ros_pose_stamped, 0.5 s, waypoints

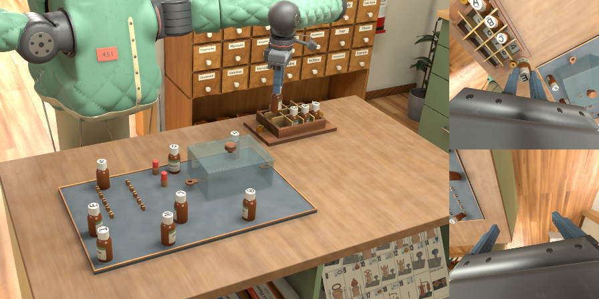R 598 -619 284, 0 0 -100, 0 -100 0, 110. L 603 288 184, 1 0 -100, 62 -78 1, 23. Base. Camera 1795 -727 861, -71 50 -50, 56 83 4
right_pose: {position: {x: 0.5977, y: -0.6187, z: 0.2841}, orientation: {x: -1.000, y: 0.000, z: 0.001, w: 0.001}}
right_gripper: {position: 0.1100}
left_pose: {position: {x: 0.6031, y: 0.2877, z: 0.1838}, orientation: {x: 0.944, y: 0.331, z: 0.003, w: 0.003}}
left_gripper: {position: 0.0227}
base: {forward: 0.0000, left: 0.0000, turn_left: 0.000}

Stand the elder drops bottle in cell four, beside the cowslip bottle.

right_pose: {position: {x: 0.5976, y: -0.6191, z: 0.2839}, orientation: {x: -1.000, y: 0.000, z: 0.002, w: 0.000}}
left_pose: {position: {x: 0.5915, y: 0.3265, z: 0.1499}, orientation: {x: 0.944, y: 0.331, z: 0.007, w: 0.001}}
left_gripper: {position: 0.0000}
